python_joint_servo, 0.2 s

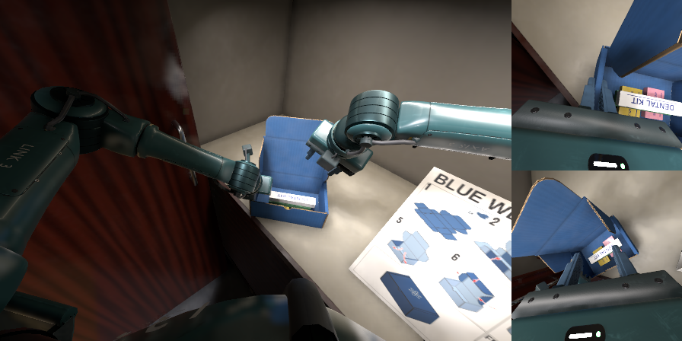R joints 99 33 -97 112 -114 73 -69, 507 -65 210, 52 13 -85, -35 -87 -35, 55. L joints 93 27 -121 104 -139 59 -80, 537 102 58, 61 -1 -79, -2 -100 0, 9. Torso joints 489. Base. Head 12 42. Camera 111 17 524, 72 15 -67, 20 -98 0
right.servo_j([1.730, 0.576, -1.685, 1.948, -1.981, 1.268, -1.212])
right.gripper.move(0.055)
left.servo_j([1.622, 0.477, -2.106, 1.822, -2.427, 1.037, -1.403])
left.gripper.move(0.009)
torso.move(0.489)
base.move(0.000, 0.000, 0.000)
head.move(0.201, 0.739)

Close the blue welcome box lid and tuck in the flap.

right.servo_j([1.741, 0.549, -1.652, 1.949, -2.002, 1.313, -1.036])
left.servo_j([1.622, 0.477, -2.106, 1.820, -2.424, 1.035, -1.405])
left.gripper.move(0.000)
